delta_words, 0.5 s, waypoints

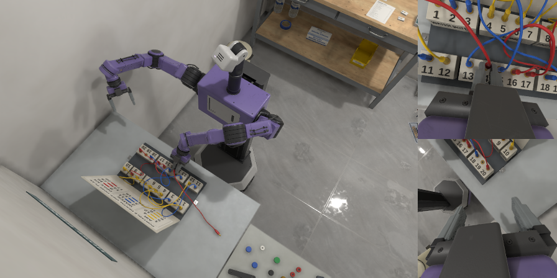R -437 1359 864, 21 86 -46, -91 -1 -42, 94. L -162 1535 567, -32 82 -47, -83 0 56, 11. Base. Camera 2477, 1 90 44, 100 -1 0

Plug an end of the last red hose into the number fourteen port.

R near 1 tipaway 0 L right 2 down 28 tipright 1 close 11 B500500500
